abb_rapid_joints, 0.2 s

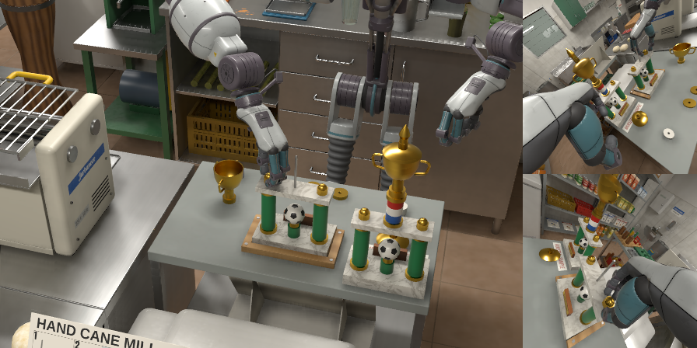R joints 123 46 -126 104 90 -32 16, 713 -146 200, 1 -2 -100, 74 67 0, 26, tips 21 35 153, 34 82 155, 9 81 155. L joints 77 72 -57 124 77 -68 21, 578 271 284, -1 0 -100, -86 51 1, 29, tips 24 -24 133, 24 -92 135, 9 -54 93. Torso joints 553. Base. Camera 2157 236 1273, -78 -22 -58, -27 96 0
T_ROB_R: MoveAbsJ [123.0,45.7,-126.1,103.8,89.9,-32.0,16.0], vmax, fine, tool0;
T_ROB_R: g_MoveTo 26.5;
T_ROB_R: Set_thumb [21.0,34.5,153.2];
T_ROB_R: Set_index [33.6,81.6,155.0];
T_ROB_R: Set_middle [8.7,81.2,154.5];
T_ROB_L: MoveAbsJ [76.9,71.8,-57.4,124.4,77.1,-67.9,20.9], vmax, fine, tool0;
T_ROB_L: g_MoveTo 29.3;
T_ROB_L: Set_thumb [24.3,-23.7,133.4];
T_ROB_L: Set_index [24.4,-92.4,134.9];
T_ROB_L: Set_middle [8.5,-54.5,92.6];
Set_torso [553.1];
Set_base [0.0,0.0,0.0];

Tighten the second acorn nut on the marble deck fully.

T_ROB_R: MoveAbsJ [114.4,48.4,-114.7,99.7,102.3,-37.8,-9.2], vmax, fine, tool0;
T_ROB_R: g_MoveTo 26.7;
T_ROB_R: Set_thumb [20.9,35.3,153.3];
T_ROB_R: Set_index [34.1,81.2,155.0];
T_ROB_R: Set_middle [8.7,81.4,154.6];
T_ROB_L: g_MoveTo 29.8;
T_ROB_L: Set_thumb [24.3,-23.0,133.9];
T_ROB_L: Set_index [24.3,-92.5,134.9];
T_ROB_L: Set_middle [8.6,-54.7,92.2];
